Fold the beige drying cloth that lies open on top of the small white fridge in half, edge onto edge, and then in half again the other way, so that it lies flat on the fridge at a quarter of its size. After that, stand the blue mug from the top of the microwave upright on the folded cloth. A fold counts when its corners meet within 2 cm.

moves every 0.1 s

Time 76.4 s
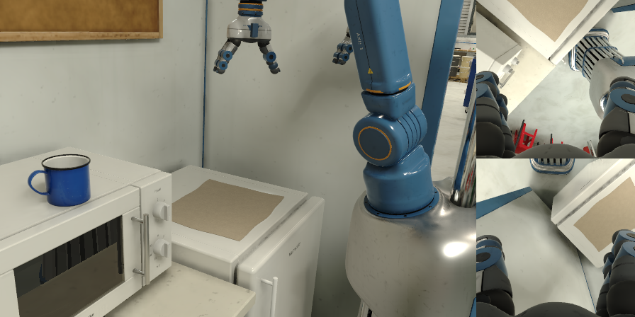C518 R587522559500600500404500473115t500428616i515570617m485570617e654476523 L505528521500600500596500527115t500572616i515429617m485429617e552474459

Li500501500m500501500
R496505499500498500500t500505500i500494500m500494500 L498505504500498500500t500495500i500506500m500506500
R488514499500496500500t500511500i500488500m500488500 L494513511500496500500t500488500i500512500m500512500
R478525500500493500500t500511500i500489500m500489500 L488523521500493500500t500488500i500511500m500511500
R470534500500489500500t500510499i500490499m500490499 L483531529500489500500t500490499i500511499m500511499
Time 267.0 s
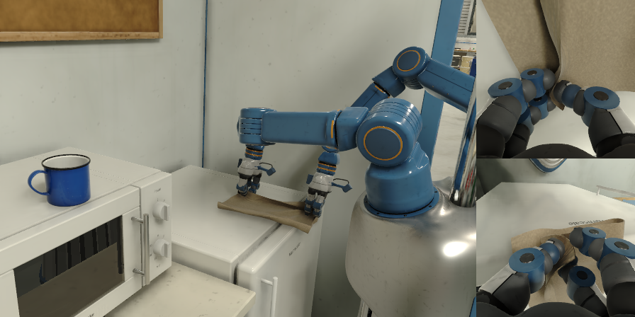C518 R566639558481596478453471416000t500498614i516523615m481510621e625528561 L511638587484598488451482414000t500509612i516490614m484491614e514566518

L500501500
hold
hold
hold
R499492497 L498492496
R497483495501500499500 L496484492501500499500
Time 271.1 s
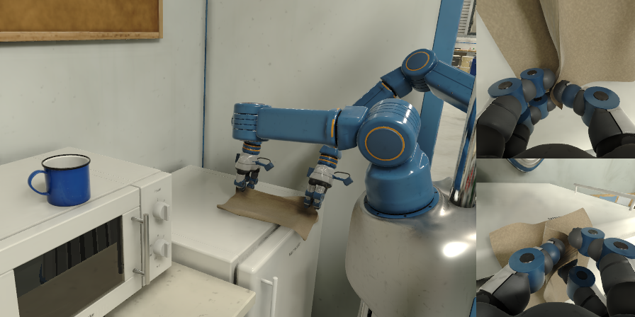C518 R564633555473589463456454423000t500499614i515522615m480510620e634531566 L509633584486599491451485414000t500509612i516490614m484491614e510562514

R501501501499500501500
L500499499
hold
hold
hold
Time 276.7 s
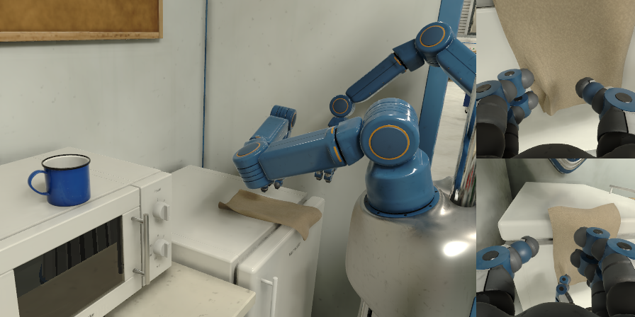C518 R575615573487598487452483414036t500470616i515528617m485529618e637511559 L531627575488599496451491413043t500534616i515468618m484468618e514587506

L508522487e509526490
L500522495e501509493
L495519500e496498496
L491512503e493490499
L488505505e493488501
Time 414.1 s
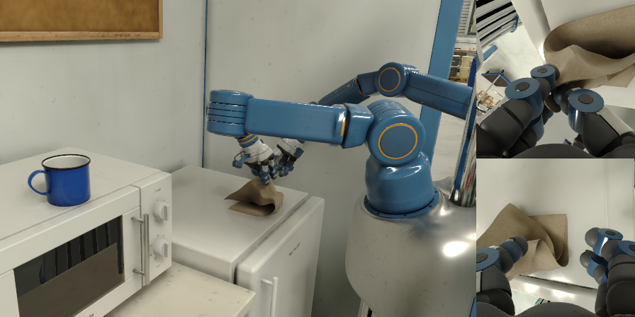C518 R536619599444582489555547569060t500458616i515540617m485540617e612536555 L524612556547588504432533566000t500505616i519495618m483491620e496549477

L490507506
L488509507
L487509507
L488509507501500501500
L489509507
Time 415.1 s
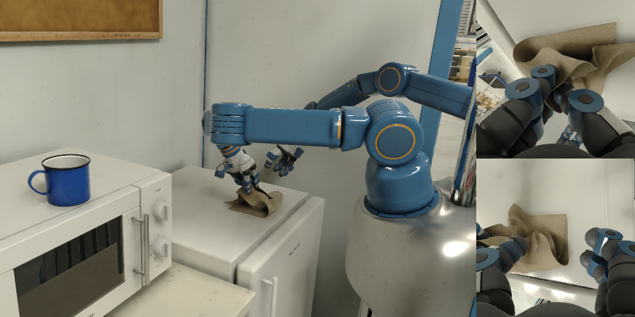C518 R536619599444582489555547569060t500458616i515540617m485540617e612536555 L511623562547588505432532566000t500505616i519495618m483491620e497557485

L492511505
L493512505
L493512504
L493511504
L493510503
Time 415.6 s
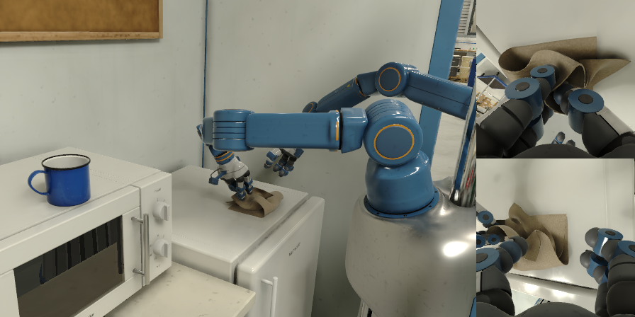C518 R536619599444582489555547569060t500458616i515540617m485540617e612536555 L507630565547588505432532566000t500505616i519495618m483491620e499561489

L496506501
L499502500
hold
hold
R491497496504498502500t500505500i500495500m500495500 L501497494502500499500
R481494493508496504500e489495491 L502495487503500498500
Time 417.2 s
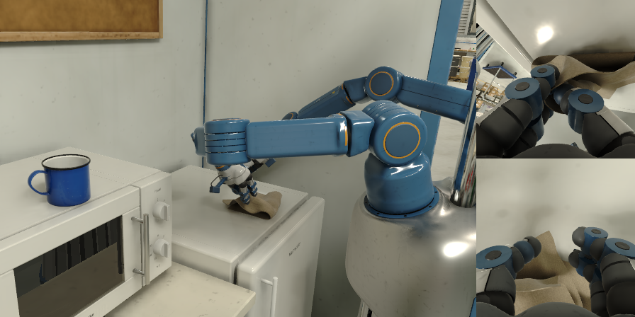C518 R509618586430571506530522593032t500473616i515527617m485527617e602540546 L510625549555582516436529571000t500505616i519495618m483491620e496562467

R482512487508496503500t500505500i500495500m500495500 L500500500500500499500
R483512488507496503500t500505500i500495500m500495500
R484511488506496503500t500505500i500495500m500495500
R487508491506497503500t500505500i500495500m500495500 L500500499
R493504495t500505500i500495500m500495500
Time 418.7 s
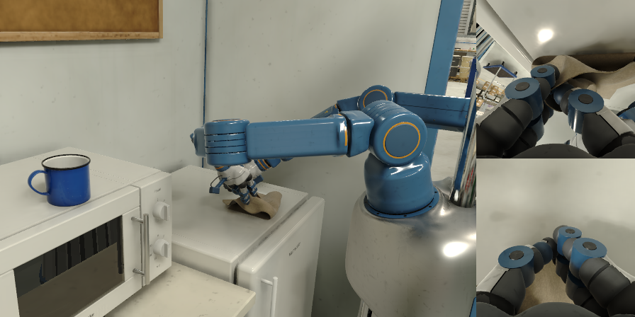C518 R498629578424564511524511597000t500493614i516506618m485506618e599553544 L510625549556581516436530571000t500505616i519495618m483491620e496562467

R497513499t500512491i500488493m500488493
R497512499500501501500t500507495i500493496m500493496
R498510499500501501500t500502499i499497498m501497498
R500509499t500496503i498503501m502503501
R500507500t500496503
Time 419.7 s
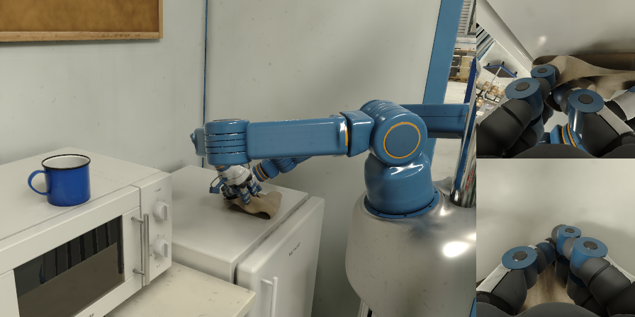C518 R497637580423562516528510595000t500495614i517505618m484505618e599563543 L510625549556581516436530571000t500505616i519495618m483491620e496562467

R503500511502503500500t500513491i499487492m501487492 L499501504499500501500
R503500511502504501500t500512491 L498503508498500502500
R504500511502504501500i498489493 L497504511498500502500
R504500510502504500500t500511493i497490493m502489493 L498504511498500502500
R504500510502504500500 L497503510498500502500
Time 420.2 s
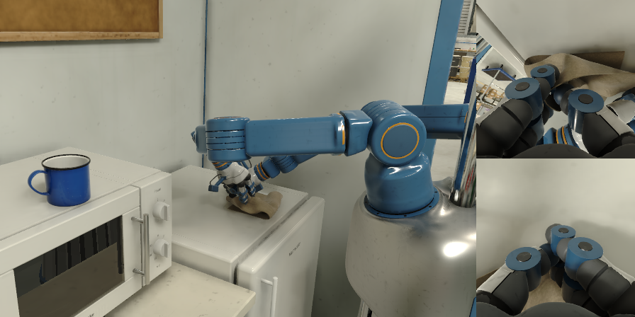C518 R499637586424561523534507594000t500500612i518499615m482499615e600564544 L509627553554583514435530570000t500505616i519495618m483491620e496562472

R504500510502505500500t500510493 L497503510498499502500
R505500510502505499500 L498504511498500502500
R505500510502505499500i497492494 L497504511498500502500
R505500510502505499500t500509493 L497504511497500502500
R505500509502505499500 L497504511497500502500
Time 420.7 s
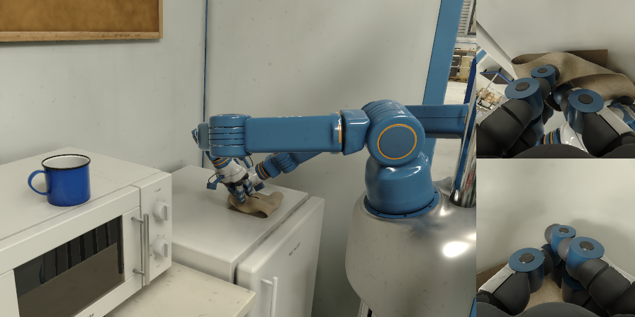C518 R502637593428561533544503590000t500501612i518498614m482498614e599564543 L507629560551586509434532568000t500505616i519495618m483491620e497562481

R506500509502505499500 L497504510498500502500
R506500509502505499500t500509493 L498504510498500502500
R503500506 L499502506
R501500502501501500500
hold
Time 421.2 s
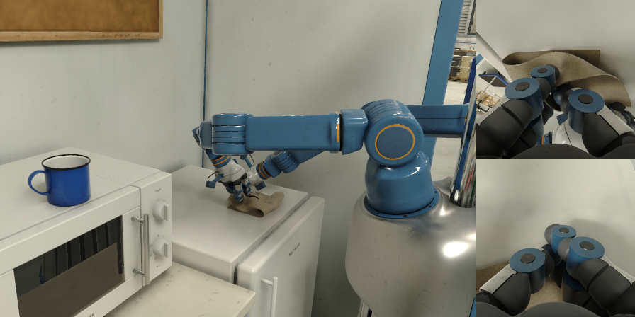C518 R503637596430560539549500587000t500501612i518498614m482498614e599563543 L506630563549587507433532567000t500505616i519495618m483491620e498563487

hold
Rm503492494
L500500500
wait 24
R503500500499501499500 L500500501500500501500
R506500501499501498500 L500501501
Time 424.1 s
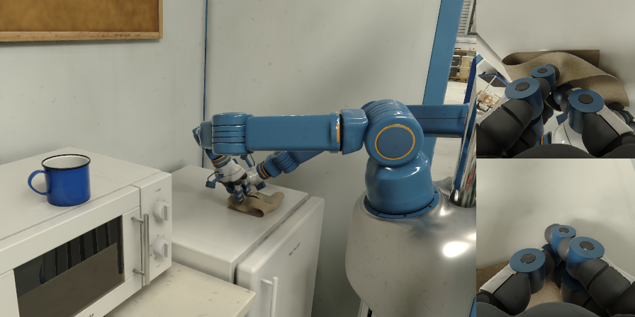C518 R504637596431561539549500587000t500501612i518498614m482498614e599563543 L506630563548587507433532567000t500505616i519495618m483491620e498563487

R508500502499501498500 L500502501499500501500
R508500502498501498500 L500502502
R508501502498501497500 L500501502
R508501501499501497500 L500501501
R508500500499502498500 L500502501499500500500
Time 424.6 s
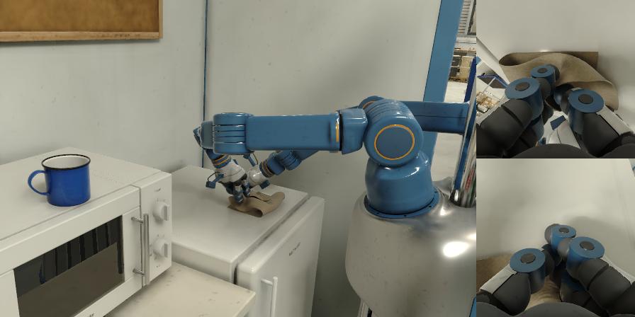C518 R508637597434565539551500586000t500501612i518498614m482498614e598558543 L506632564548588506433532567000t500505616i519495618m483491620e499563488

R508500502498502498500 L500502502499500501500
R508501502498501497500
R508501501499501497500m503493495 L499501500
R508501501499501498500 L499502500
R507501502499501498500 L500502501499500501500
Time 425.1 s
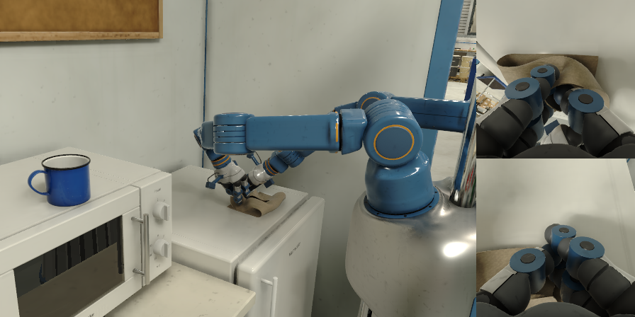C518 R512637598438568539553500585000t500501612i518498614m482497614e597554542 L506632564547588506433532567000t500505616i519495618m483491620e499564490

R505501501
hold
L500500500
hold
hold
hold
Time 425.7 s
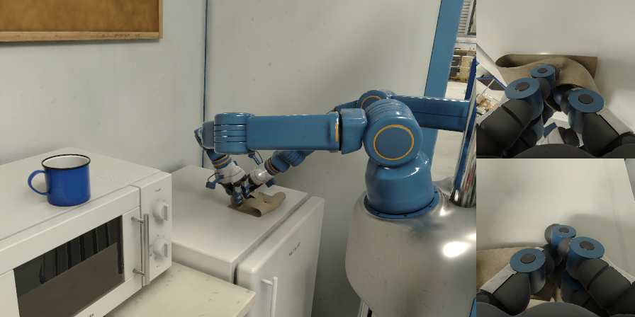C518 R513637599439569539554500584000t500501612i518498614m482497614e597553542 L506633565546588505432532566000t500505616i519495618m483491620e499564490

hold
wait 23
R500494500t500508494i498494496m502495496
R501487501t500495500i498506502m502507502
R501482501t500479505i498524505m502525505
R501481501499500500500t500464504i498536503m502537504
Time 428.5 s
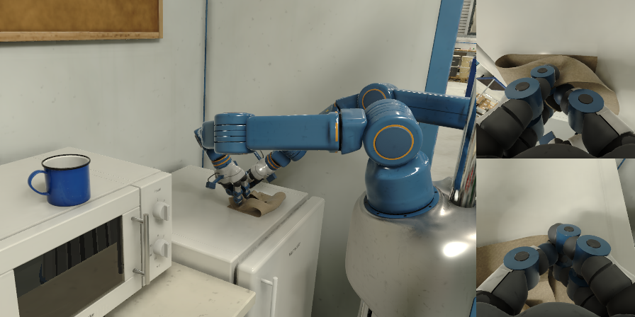C518 R514633599439569539554500584000t500498613i519502615m481500614e598549542 L506633565546588505432532566000t500505616i519495618m483491620e499564490

R504480501496500500500t500468504m502534503
R508481501494500500500i497523500m503523500
R513484501490500499500t500487499i498513499m502513499e506481504
R518488501485500499500t500493499e508485506
R520492501483500499500
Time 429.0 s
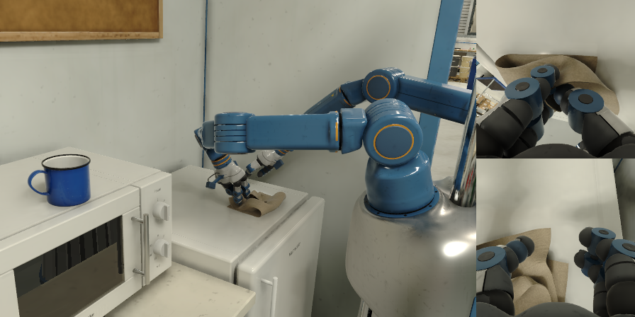C518 R519624600440575527554512583046t500465616i515534617m484533617e600539543 L506633565546588505432532566000t500505616i519495618m483491620e499563491

R519495500483500499500
R519494501484500499500
R520495500483499499500
R519495500483499499500
R519495501484500499500
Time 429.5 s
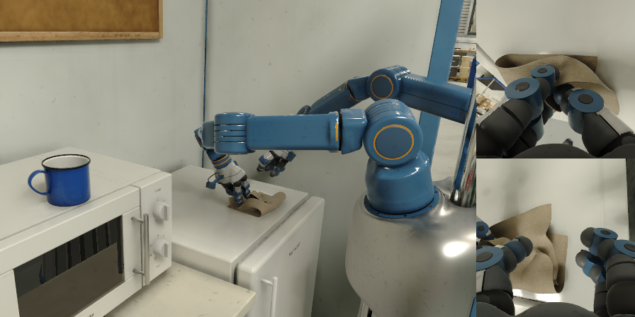C518 R531621601443582499554539575050t500463616i515536617m485535617e605539549 L506633565546588505432532566000t500505616i519495618m483491620e499563490

R515496500486500499500
R512497500490500499500
R507499500495500500500
hold
hold
hold
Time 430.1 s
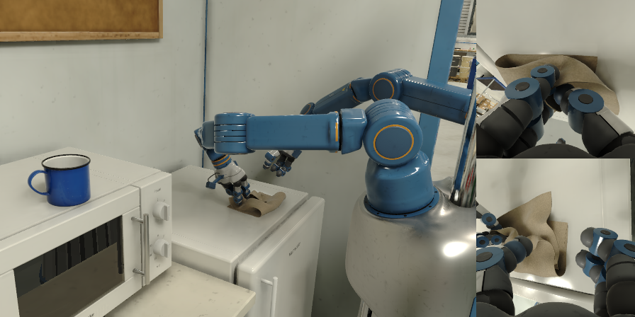C518 R535620601444582489555547569050t500463616i515536617m485535617e608541552 L506633565546588505432532566000t500505616i519495618m483491620e499563490

hold
R493505500500500503500t500501500i500499500m500499500
R486510500500500505500t500505499i500496499m500496499
R483512500501501506500t500502500i500499500m500499500
R481512500502501507500t500506498i500495499m500495499
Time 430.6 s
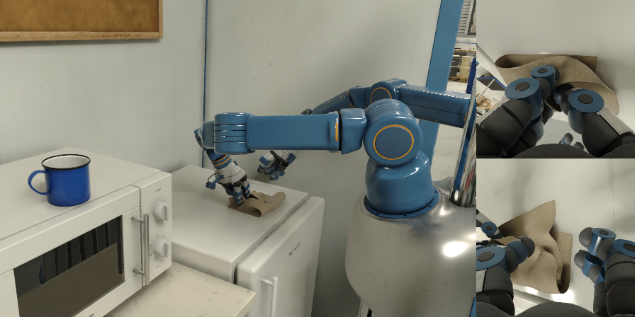C518 R530624601439578489552550569046t500466616i515534617m485534617e608548553 L506633565546588505432532566000t500505616i519495618m483491620e499563490

R481513500501501508500t500499500i500500501m500500501
R482514501501501508500
R484512501501501507500
R487509501501501505500m500501500
R493505500
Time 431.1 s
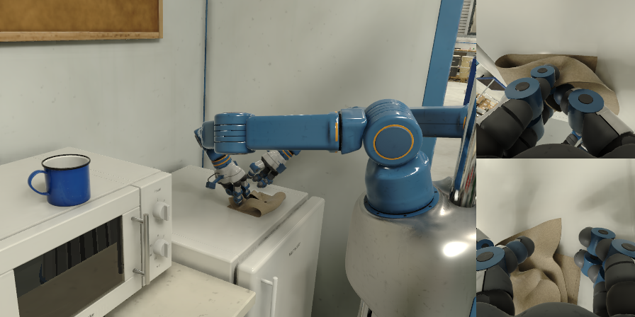C518 R520631601429570491546556569046t500465615i515534618m485533618e608565552 L506633565546588505432532566000t500505616i519495618m483491620e499563490

R498501499
R500499500
R500499500500500501500
hold
hold
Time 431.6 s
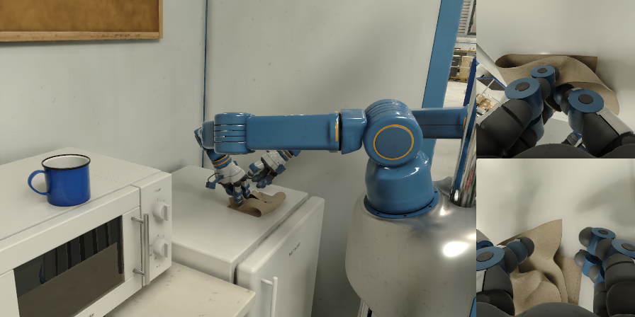C518 R520631601428569492546556569047t500465616i515534618m485534618e608567551 L506633565546588505432532566000t500505616i519495618m483491620e499563490

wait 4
R500499499
hold
hold
hold
R501501497505495501500t500504501i500495500m500495500
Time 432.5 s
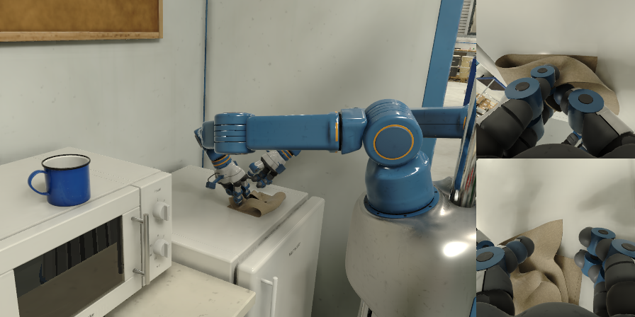C518 R520630601428569492546556569047t500465616i515534618m485534618e608566552 L506633565546588505432532566000t500505616i519495618m483491620e499563490

R501502494510489503500
R500502492512487504500t500501500i500498499m500499500
R500502492512488505500t500505499i500495499m500496499
R500502492511489504500t500502500i500499500m500499500
R500502492509491503500i500499500
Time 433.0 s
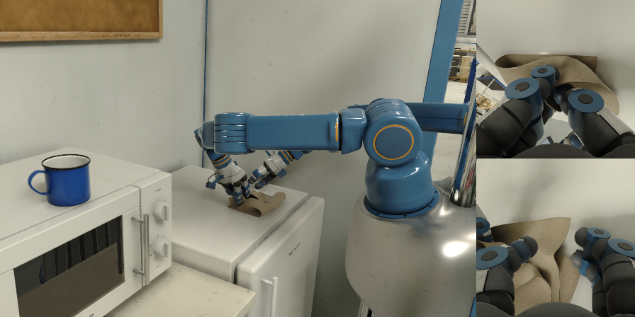C518 R520632597425565490525543587037t500470616i515529617m485529617e608561553 L506633565546588505432532566000t500505616i519495618m483491620e499563490

R499503492505494502500
R498501494
R497501494
R497501494
R498501494
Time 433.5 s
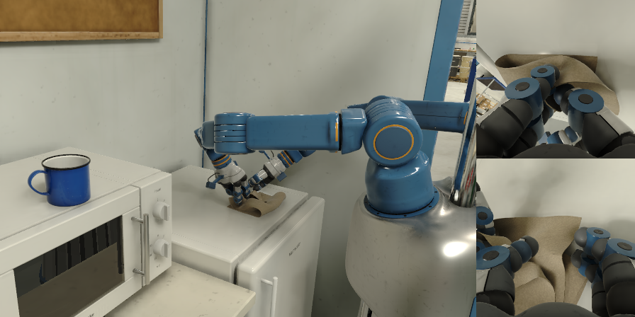C518 R519633594424564489520539590037t500470616i515529617m485530617e608559553 L506633565546588505432532566000t500505616i519495618m483491620e499563490

R498500494
R497500494
R497501494
R497500495
R498499495
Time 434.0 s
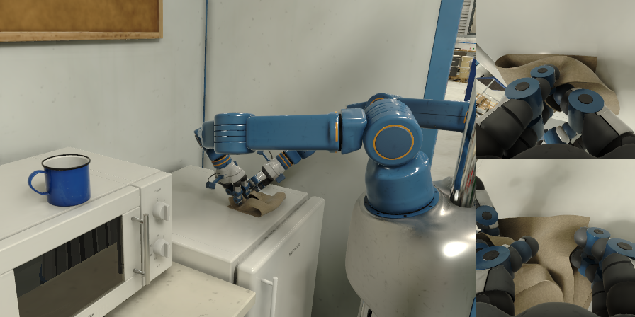C518 R518634591424564489520539590037t500470616i515529617m485530618e607558552 L506633565546588505432532566000t500505616i519495618m483491620e499563490

R498499495
R498499495
R497498495
R497498495
R498498495
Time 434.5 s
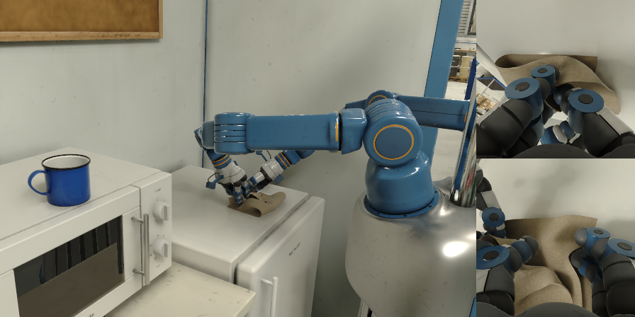C518 R516633588424564489520539590037t500470616i515529617m485530618e606556552 L506633565546588505432532566000t500505616i519495618m483491620e499563490

R498498495
R498497495
R498497495
R497497496
R498497496
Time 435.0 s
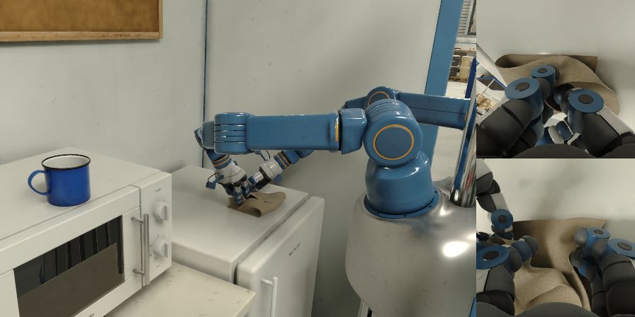C518 R515632586424564489520539590037t500470616i515529617m485530618e606553551 L506633565546588505432532566000t500505616i519495618m483491620e499563490

R499497498
hold
hold
hold
hold
Re503501503
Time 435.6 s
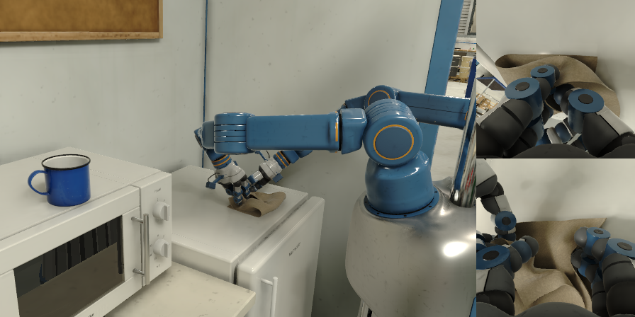C518 R515631585424564489520539590037t500470616i515529617m485530618e606552551 L506633565546588505432532566000t500505616i519495618m483491620e499563490

Re507502507
Re509504508 Le500501501
Re509504507
Re509505507
Re509506507
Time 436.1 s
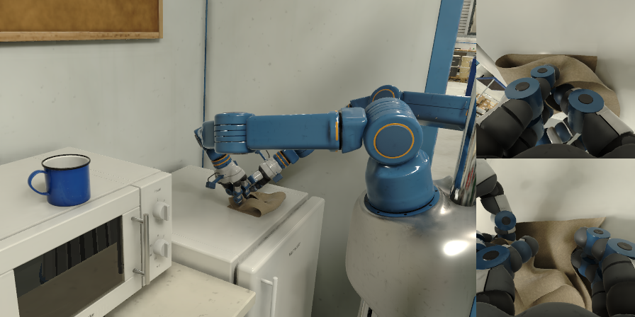C518 R515631585424564489520539590037t500470616i515529617m485530618e610554555 L506633565546588505432532566000t500505616i519495618m483491620e500563491

Re510505506
R499499500498500496500
R498499501495500491500e485508489
R497500501493500489500
R498501501494500491500
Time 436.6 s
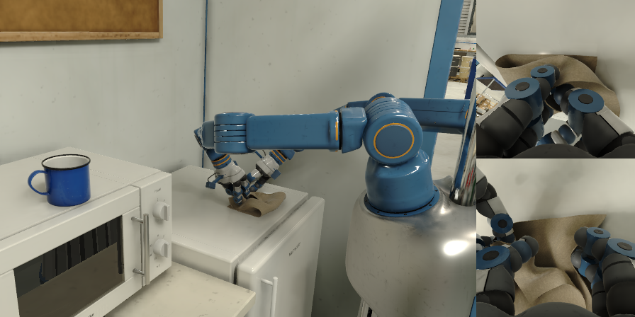C518 R514631586433572484525543587037t500470616i515529617m485530618e607559552 L506633565546588505432532566000t500505616i519495618m483491620e500563490

R498500501495500493500e486536481
R500499499497500494500e489540482
R500499497
Re498507497
hold
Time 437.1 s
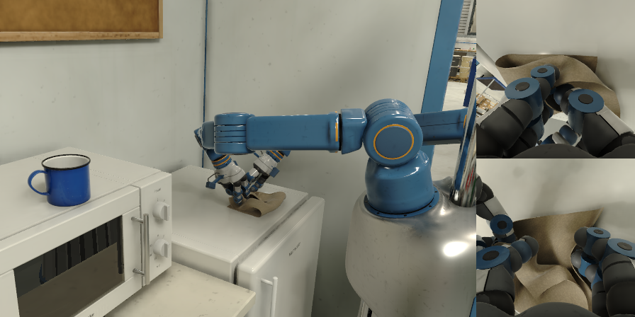C518 R514631586438576481528544585037t500470616i515529617m485530618e603572545 L506633565546588505432532566000t500505616i519495618m483491620e499564490

R500499500500500500500
hold
R500499499499499502500e502494503
R501497497497495508500e508490509
R502494496496493514500
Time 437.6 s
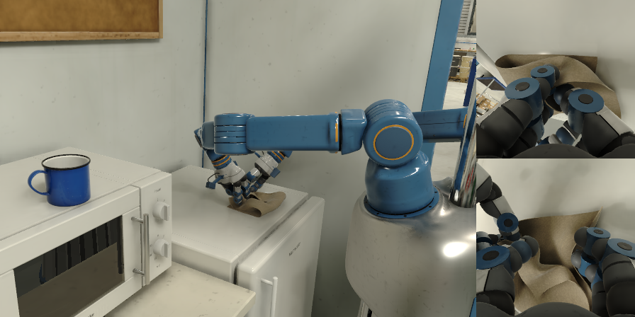C518 R514630585434571476521548585037t500470616i515529617m485530618e604570547 L506633565546588505432532566000t500505616i519495618m483491620e499564490

R503493495496492516500
R503494494497493514500
R502497496498496508500
hold
hold
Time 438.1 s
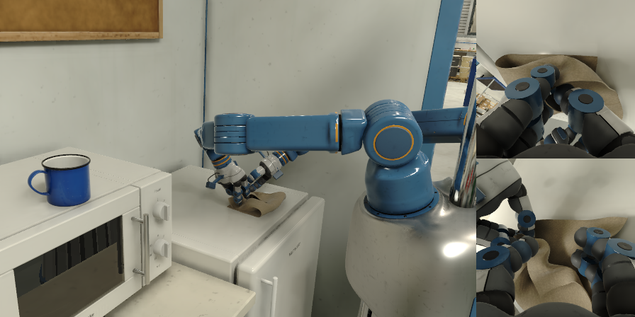C518 R515628583425558467505554584037t500470616i515529617m485530618e608571551 L506633565546588505432532566000t500505616i519495618m483491620e499564490

R500500499
hold
R502496503500501499500t500495500i500505500m500505500
R507490509500503496500t500489500i500511500m500510500
R513486514500505493500t500489500i500511500m500510500
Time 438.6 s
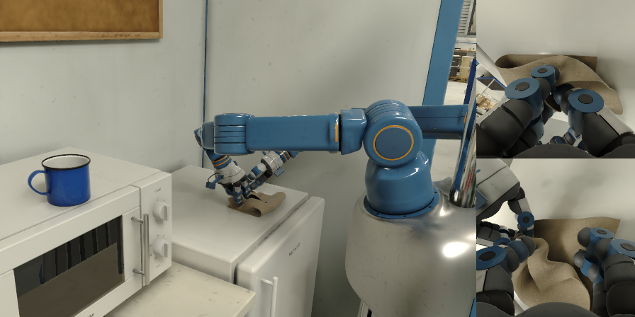C518 R517626586427561469510554583048t500464616i515534617m485535618e609566553 L506633565546588505432532566000t500505616i519495618m483491620e499564490

R516484517500506491500e501467506
R520487517500506490500
R524491516500506490500
R528496516500507490500
R530498516500507490500
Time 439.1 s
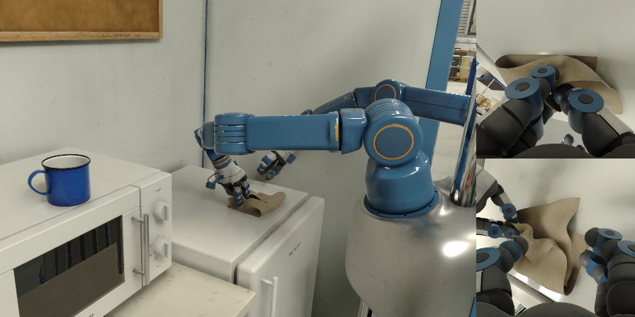C518 R529621596436574479530550581060t500458616i515540617m485540618e612549556 L506633565546588505432532566000t500505616i519495618m483491620e499564490

R527499513500506491500
R520500509500504493500
R513500506501502495500
hold
hold
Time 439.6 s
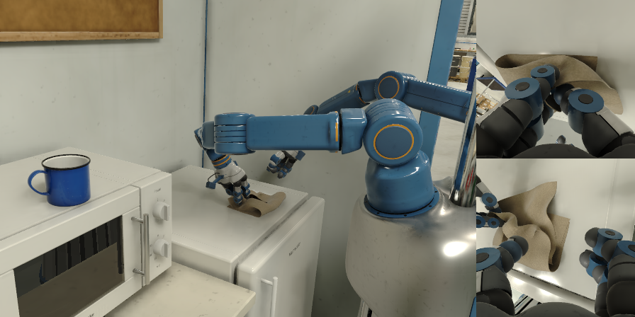C518 R537621600442579483539546580060t500458616i515540617m485540618e614543557 L506633565546588505432532566000t500505616i519495618m483491620e499564490

R500499499500500500500
hold
hold
R491503500504501501500t500506500i500494500m500494500
R481507500510501501500t500512500i500489500m500489500
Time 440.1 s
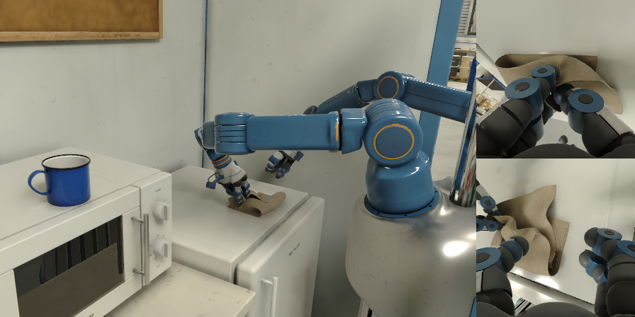C518 R534622600441580487539543581056t500460616i515538617m485538618e613543557 L506633565546588505432532566000t500505616i519495618m483491620e499564490

R474509499513501501500t500503499i500498499m500498499
R472510499515502502500t500508498i500493499m500493499
R472511499516502502500t500504500i500496500m500496500
R474513498515502502500t500505500
R479514496514502502500i500496500m500496500
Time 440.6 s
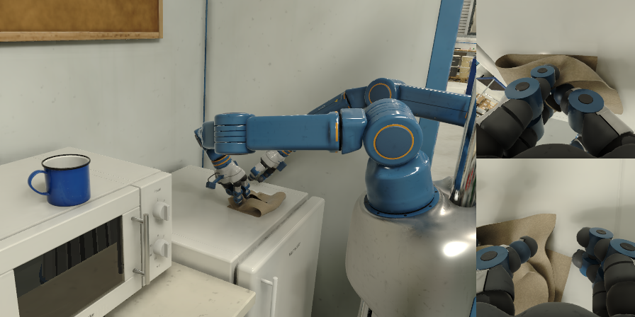C518 R520629599438578510540521589040t500469616i515531617m485531617e605547550 L506633565546588505432532566000t500505616i519495618m483491620e499564490

R484515494512502502500t500505498i500496499m500495499
R489514493510501501500t500501500i500498500m500498500
R493512494508501501500t500503499i500498499m500497499
R496507497505501501500t500499501i500500501m500501500
hold
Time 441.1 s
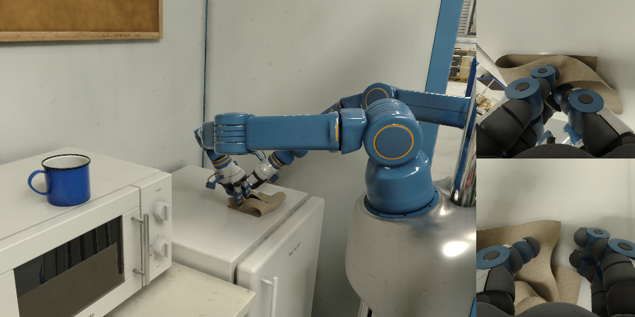C518 R515635596436574522542509590034t500471615i515529617m485528617e602550547 L506633565546588505432532566000t500505616i519495618m483491620e499564490

Rt500498501
hold
R499500498
R497503493
R495506488
R494505487
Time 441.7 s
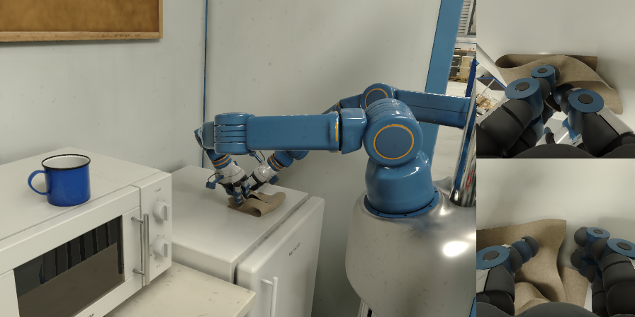C518 R514636593436574522542509590036t500470616i515529618m485529617e601551546 L506633565546588505432532566000t500505616i519495618m483491620e499564490

R495502488499500500500
R497498493494500503500
R499496499489500507500
R500496502486500509500
R501496501486499509500
